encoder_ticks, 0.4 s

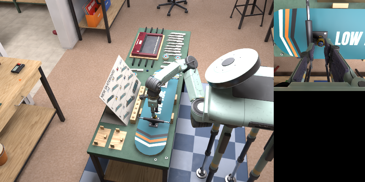R joints 75 107 -56 132 -54 102 66, 511 -12 153, 0 0 -100, 0 -100 0, 26. Torso joints 601. Base. Camera 310 915 1346, 21 -66 -72, -97 -24 -7
2900,3267,1413,3546,1433,3204,2797,26,601,0,0,2048

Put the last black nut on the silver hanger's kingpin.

2875,3282,1414,3528,1441,3204,2771,26,601,0,0,2048
